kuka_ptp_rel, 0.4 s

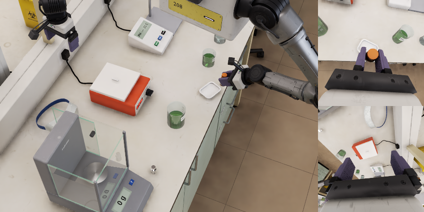R joints -28 129 8 130 104 -50 47, 375 -357 1326, 0 0 -100, 0 -100 0, 94. L joints -1 53 -105 120 120 22 56, -39 93 1010, 7 -81 -58, -100 -9 0, 27. Torso joints 650. Base. Camera 1196 601 2527, -51 -34 -79, -56 83 0

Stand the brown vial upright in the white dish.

R: PTP_REL {A1 0.15, A2 -0.06, A3 -0.10, A4 -0.06, A5 0.05, A6 -0.12, A7 -0.15}
L: PTP_REL {A1 1.14, A2 -2.27, A3 -0.67, A4 -1.57, A5 2.16, A6 0.19, A7 -1.24}
L: GRIP(21.9)
